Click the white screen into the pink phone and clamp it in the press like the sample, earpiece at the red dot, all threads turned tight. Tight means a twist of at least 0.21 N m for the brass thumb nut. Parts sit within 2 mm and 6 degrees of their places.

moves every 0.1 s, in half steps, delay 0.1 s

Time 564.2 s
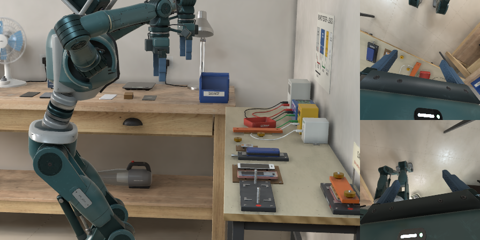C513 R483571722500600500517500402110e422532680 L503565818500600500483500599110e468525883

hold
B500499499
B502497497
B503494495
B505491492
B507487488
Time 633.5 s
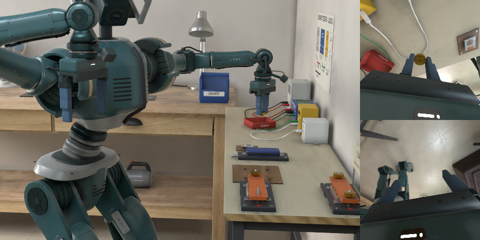C513 R447571574500600500450500413110e373532581 L577615808501600500437501422029e502567809

L482492377500462500500e498504500
L481498373498462502500e510500497
L483502371498460500500e519496493
L483502371498460500500
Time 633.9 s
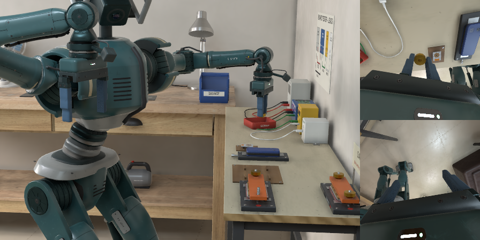C513 R447571574500600500450500413110e373532581 L573614781501600501463502407029e503567808

L483500371498462500500
L481502373498462502500
L481502373498460502500
L481500373498460500500
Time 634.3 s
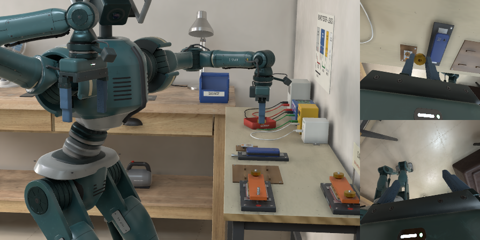C513 R447571574500600500450500413110e373532581 L570614757501600501487501401029e510565805

L481500373498462500500
L481500375498462500500
L481500375498460500500
L481500375500460500500e578468424
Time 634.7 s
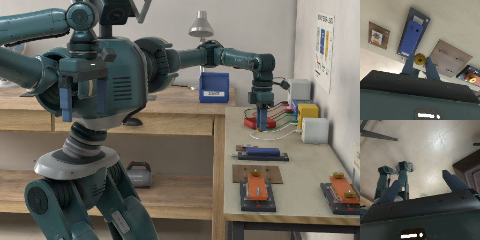C513 R447571574500600500450500413110e373532581 L566614730501600501517500401029e525560796

L483500375500462500500
L483498375498460500500
L482500377498460500500
L483498375498460500500
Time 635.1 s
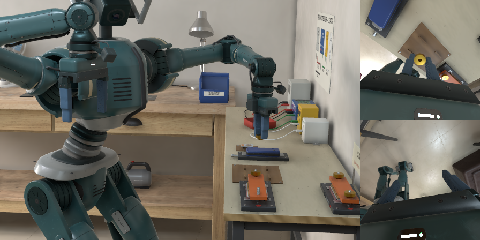C513 R447571574500600500450500413110e373532581 L561614699501600501548500412029e545552772

L483498375500462500500
L483500375500462500500e535480382
L483500375498460498500
L483498375498460498500
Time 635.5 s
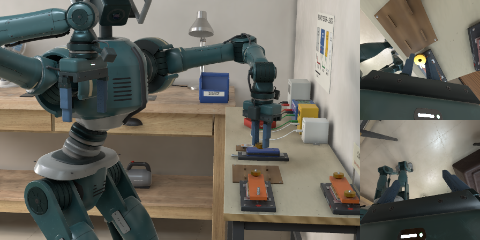C513 R447571574500600500450500413110e373532581 L557614671500600501572500430029e553549745

L484500377498462500500
L484500377498462500500
L484498379498462498500
L485500383500462498500
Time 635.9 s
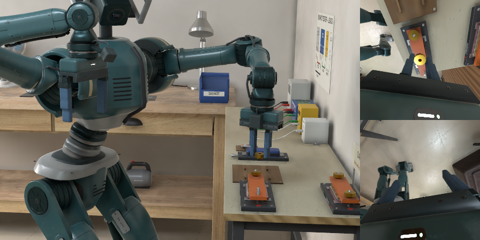C513 R447571574500600500450500413110e373532581 L553614647500600500587500451029e553549725

L487508397500468498500
L491516414498474498500
L495532442498482498500
L499544468498488498500
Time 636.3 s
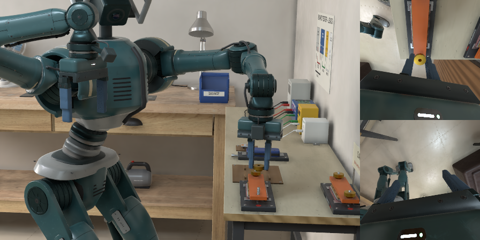C513 R447571574500600500450500413110e373532581 L550616626500600500596500471029e547552702

L502542488
L504528497500498500500
L502514500
hold
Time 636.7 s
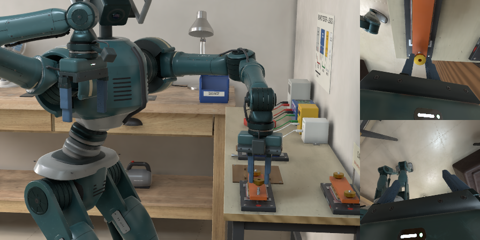C513 R447571574500600500450500413110e373532581 L550624623500600500597500475029e545557697

hold
L500506502500498500500
L501512504500494500500
L499516504
L500516502
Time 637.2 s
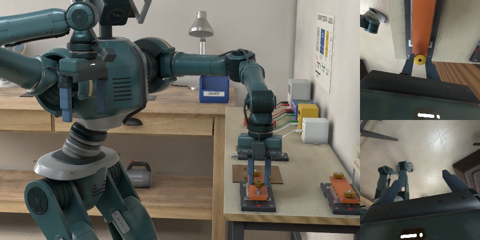C513 R447571574500600500450500413110e373532581 L550626623500600500597500478029e545558698

L500516500
L500516500
L500510500
hold
